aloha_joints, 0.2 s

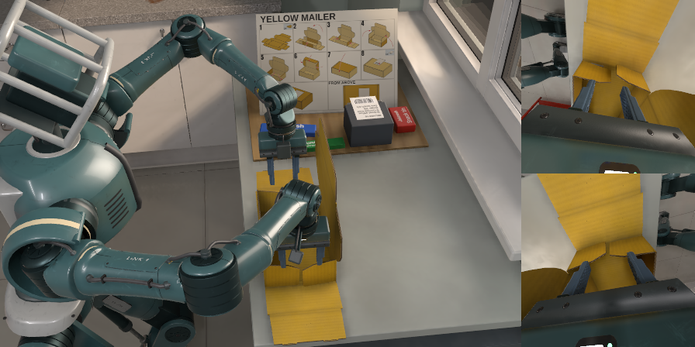R joints 105 28 -111 91 -73 69 -31, 492 -88 83, 1 13 -99, -100 2 -1, 67. L joints 112 40 -117 97 -67 68 -41, 481 162 104, 0 -18 -98, 100 0 0, 46. Torso joints 353. Base. Camera 385 -947 1056, 3 77 -64, 100 -8 -5
[1.959, 0.693, -2.046, 1.686, -1.168, 1.195, -0.723, 0.42, 1.835, 0.481, -1.942, 1.587, -1.271, 1.212, -0.538, 0.61, 0.353, 0.000, 0.000, 0.000]

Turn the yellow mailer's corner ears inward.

[1.952, 0.649, -2.058, 1.622, -1.160, 1.219, -0.743, 0.64, 1.811, 0.474, -1.954, 1.576, -1.283, 1.193, -0.547, 0.61, 0.352, 0.000, 0.000, 0.000]
